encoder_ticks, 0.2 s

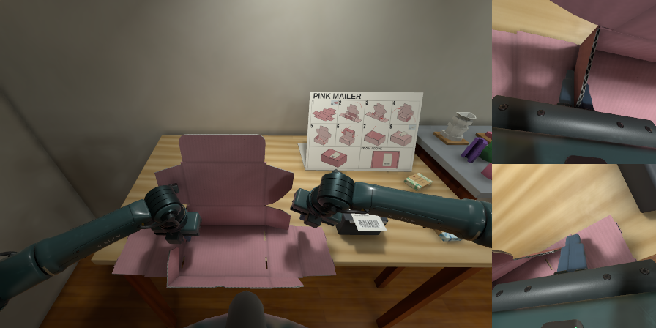R joints 63 45 -86 110 -134 71 -89, 481 -165 73, 40 5 -92, -32 -93 -19, 0. L joints 40 39 -63 103 -137 83 -126, 451 173 17, 22 -1 -97, -3 -100 0, 2. Torso joints 437. Base. Head 0 40. Camera 112 0 575, 77 0 -64, 0 -100 0
2768,2565,1073,3295,528,2853,1033,0,2507,2493,1337,3225,485,2992,609,2,437,0,0,2048,2049,2505

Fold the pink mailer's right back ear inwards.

2751,2519,1008,3244,399,2810,951,0,2502,2485,1331,3199,494,2979,595,0,437,0,0,2048,2049,2505
